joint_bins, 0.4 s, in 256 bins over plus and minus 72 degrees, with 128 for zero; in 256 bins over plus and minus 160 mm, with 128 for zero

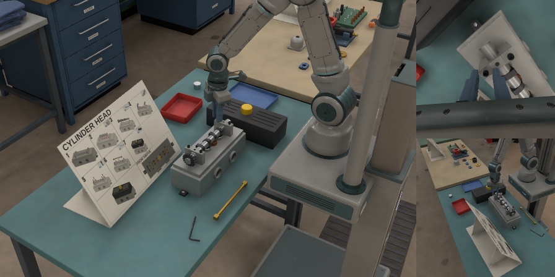R joints 2 16 19 128 -9 37 -33, 435 106 158, 0 0 -100, -83 56 0, 22. Torso joints 554. Camera -289 1296 1144, 43 -66 -61, -84 -54 0

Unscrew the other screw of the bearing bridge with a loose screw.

111 127 108 128 137 128 210 50 128
